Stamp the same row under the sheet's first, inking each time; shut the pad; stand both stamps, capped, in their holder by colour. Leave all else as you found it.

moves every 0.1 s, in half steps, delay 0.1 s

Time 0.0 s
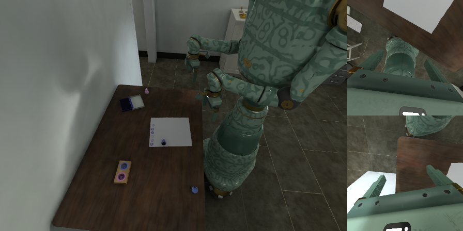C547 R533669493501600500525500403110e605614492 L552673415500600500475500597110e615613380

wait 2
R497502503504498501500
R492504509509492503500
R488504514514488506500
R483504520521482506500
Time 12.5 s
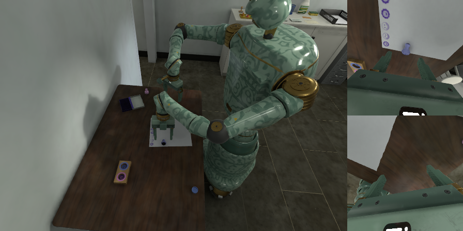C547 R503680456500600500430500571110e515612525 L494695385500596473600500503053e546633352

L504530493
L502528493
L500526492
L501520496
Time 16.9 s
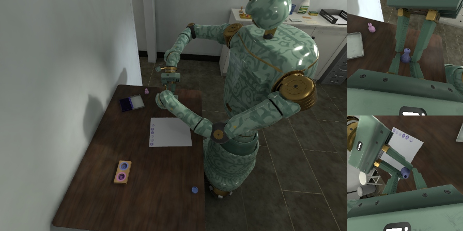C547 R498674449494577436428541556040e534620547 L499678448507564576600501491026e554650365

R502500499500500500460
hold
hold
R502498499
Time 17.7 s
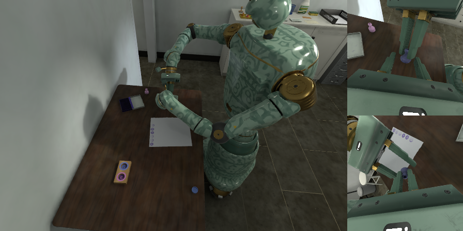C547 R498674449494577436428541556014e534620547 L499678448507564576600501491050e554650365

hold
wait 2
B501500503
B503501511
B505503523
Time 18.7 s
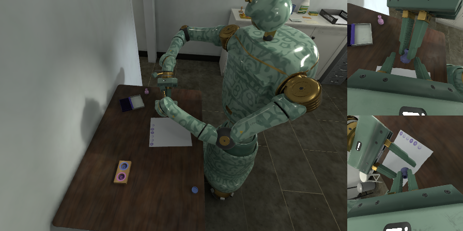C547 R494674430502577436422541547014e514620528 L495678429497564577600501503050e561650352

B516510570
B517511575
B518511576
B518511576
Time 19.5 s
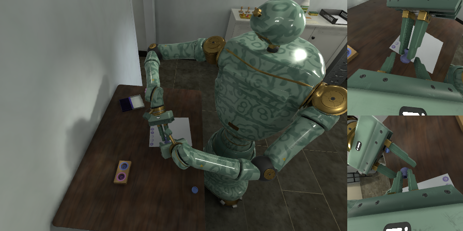C547 R499674363529577443409541509014e475620461 L500678363465564568589501545050e593650321

B511506545
B509504534
B506503522
L501500502 B502502511
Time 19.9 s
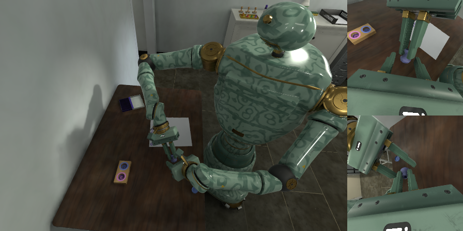C547 R505674345536577447409541498014e470620442 L506678345457564563583501556050e602650316

hold
hold
hold
hold
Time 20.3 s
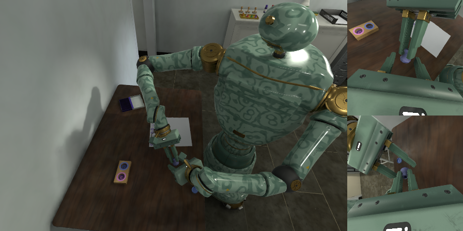C547 R506674344537577447409541497014e470620442 L507678344456564563582501557050e603650316

hold
hold
hold
R492486515
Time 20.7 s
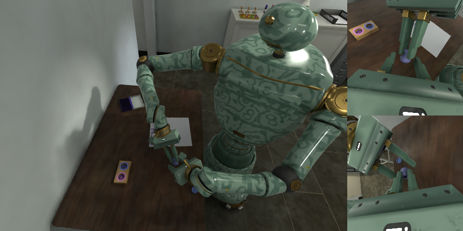C547 R506674344537577447409541497014e470620442 L507678344456564563582501557050e603650316

R478474532
R462478555507502502500
R450490576514506504500
R442504586516506504500
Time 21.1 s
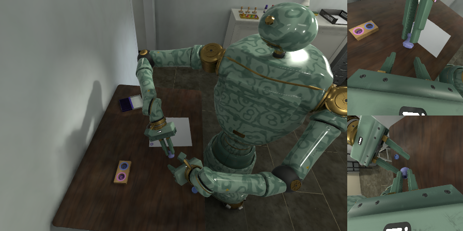C547 R500670352535579449408540499014e471616449 L507678344456564563582501557050e603650316

R441514589516506504500
R440520587516508506500
R440520587519508507500
R442520586519508507500
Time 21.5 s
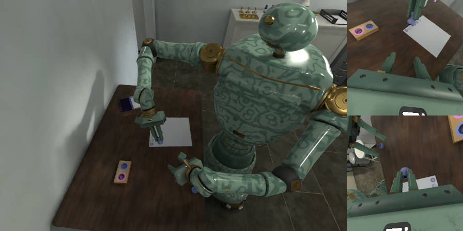C547 R486674374529586459407536510014e476607466 L507678344456564563582501557050e603650316

R441520589516508506500
R441518589516508506500
R441518589517508507500
R442518586517508507500
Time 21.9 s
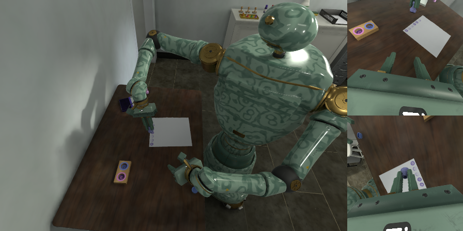C547 R473678394522592468407530520014e481601475 L507678344456564563582501557050e603650316

R440518587515508508500
R441520589515508508500
R440518587517508507500e513490517
R440518587517508507500e513494517
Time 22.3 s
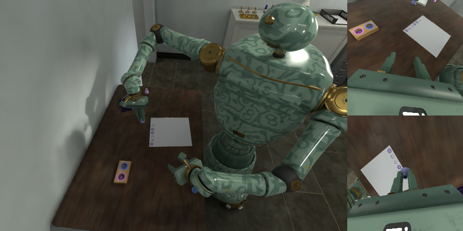C547 R461682410516596476407523528014e484597479 L507678344456564563582501557050e603650316

R440518587515510508500
R442518586515510508500
R440516587516508510500
R440516587514508511500
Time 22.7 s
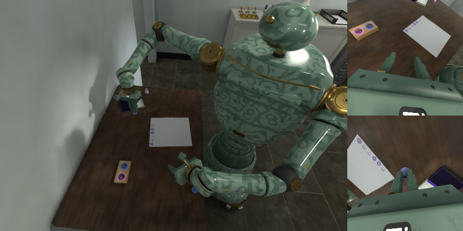C547 R446686432509599488408513537014e487595482 L507678344456564563582501557050e603650316

R440518587514510511500
R442520586516510510500
R446524579516508510500
R464532553
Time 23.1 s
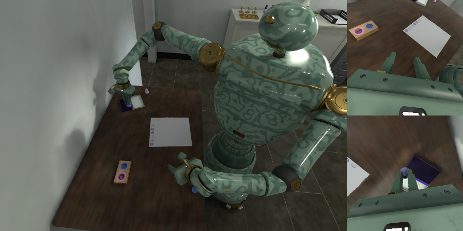C547 R434691451501600498410502544014e486596481 L507678344456564563582501557050e603650316

R480540529505502503500
R493536511
R499526502
R502520499
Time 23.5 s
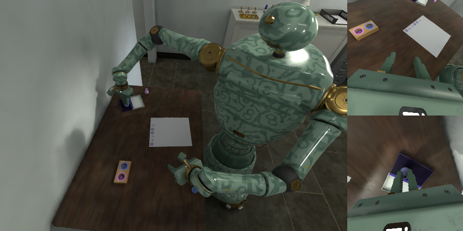C547 R431697455500600500411500545014e484599479 L507678344456564563582501557050e603650316

R502526499
hold
hold
R502500499
R504474499
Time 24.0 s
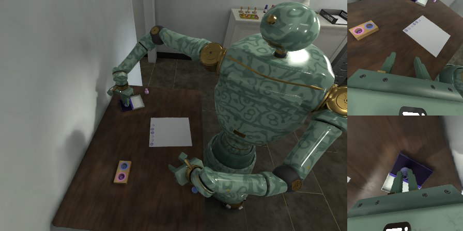C547 R431697455499600500411499545014e483599478 L508678344456564563582501557050e603650316

R510458491e516482518
R522456477e516486518
R539474455
R554488436
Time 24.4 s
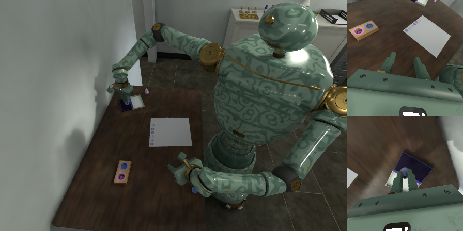C547 R434689451500600500411500545014e487595482 L507678344456564563582501557050e603650316

R563494425
R565496424498500501500
R567498424
R567500424
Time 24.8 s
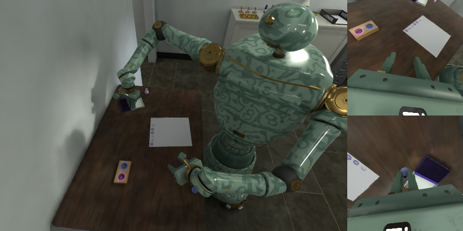C547 R448689435499600500411499545014e486595482 L507678344456564563582501557050e603650316

R565500424
R565498424
R565498424
R565500424
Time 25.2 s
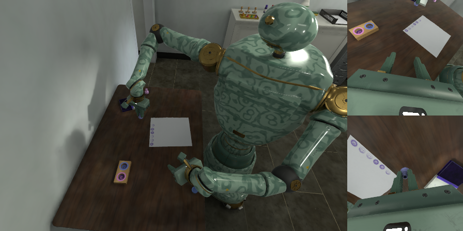C547 R462689418500600500411500545014e482599477 L507678344456564563582501557050e603650316

R565500424
R565500424
R563500425
R558506430
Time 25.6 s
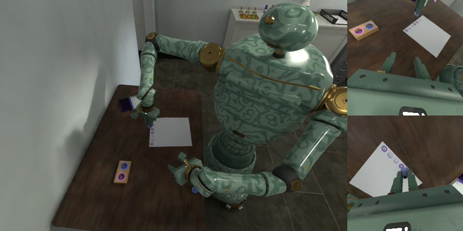C547 R476689401500600500411500545014e476609467 L507678344456564563582501557050e603650316

R543514449e482532453
R525522474
R510520491498500501500
R504514499
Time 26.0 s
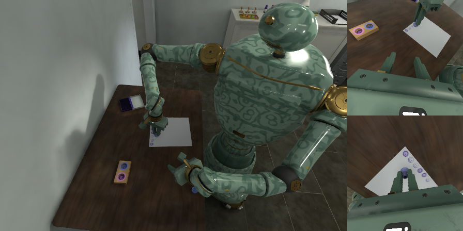C547 R484693392500600500411500545014e474614459 L507678344456564563582501557050e603650316

hold
hold
hold
hold
R496512499
